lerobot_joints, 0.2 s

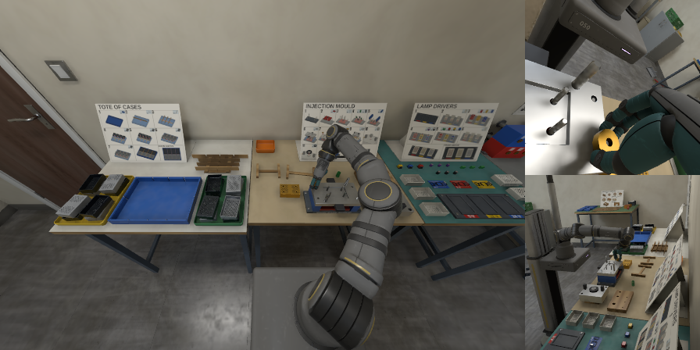R joints -139 -70 -114 55 -32 109 -131, 489 -72 96, 0 0 -100, -79 61 0, 20, tips 13 24 104, 20 55 105, 5 57 105. Torso joints 555. Base. Head 0 48. Camera 19 158 676, 67 0 -74, 0 -100 0
{"j1.pos": -139.2, "j2.pos": -69.9, "j3.pos": -114.4, "j4.pos": 54.9, "j5.pos": -32.5, "j6.pos": 109.0, "j7.pos": -131.5, "grip.pos": 25, "thumb_x.pos": 12.7, "thumb_y.pos": 23.7, "thumb_z.pos": 104.2, "index_x.pos": 20.3, "index_y.pos": 55.2, "index_z.pos": 105.3, "middle_x.pos": 4.7, "middle_y.pos": 57.5, "middle_z.pos": 105.2, "t1.pos": 555.2, "forward.pos": 0.0, "left.pos": 0.0, "turn_left.pos": 0.0, "pan.pos": 0.0, "tilt.pos": 48.0}

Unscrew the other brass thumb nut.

{"j1.pos": -129.2, "j2.pos": -67.1, "j3.pos": -112.8, "j4.pos": 65.4, "j5.pos": -24.9, "j6.pos": 94.6, "j7.pos": -111.9, "grip.pos": 26, "thumb_x.pos": 12.7, "thumb_y.pos": 23.2, "thumb_z.pos": 104.0, "index_x.pos": 20.3, "index_y.pos": 56.2, "index_z.pos": 105.3, "middle_x.pos": 4.7, "middle_y.pos": 58.2, "middle_z.pos": 105.1, "t1.pos": 555.2, "forward.pos": 0.0, "left.pos": 0.1, "turn_left.pos": 0.0, "pan.pos": 0.1, "tilt.pos": 48.1}
